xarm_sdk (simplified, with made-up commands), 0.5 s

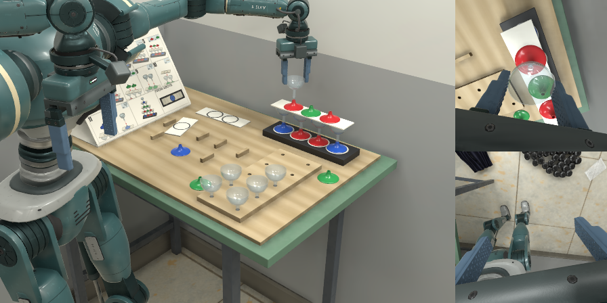R 319 -267 415, 0 0 -100, 0 -100 0, 110. L 406 623 213, 1 0 -100, 83 55 0, 55. Base. Camera 804 -887 807, -33 81 -48, 93 37 -1
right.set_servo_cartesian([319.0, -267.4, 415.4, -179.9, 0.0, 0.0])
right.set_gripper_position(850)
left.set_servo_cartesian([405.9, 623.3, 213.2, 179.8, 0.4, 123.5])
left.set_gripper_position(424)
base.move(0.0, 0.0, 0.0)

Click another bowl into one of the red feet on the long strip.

right.set_servo_cartesian([318.8, -267.5, 415.3, -179.9, 0.0, 0.0])
left.set_servo_cartesian([406.1, 623.2, 203.5, 179.7, 0.4, 123.5])
left.set_gripper_position(337)
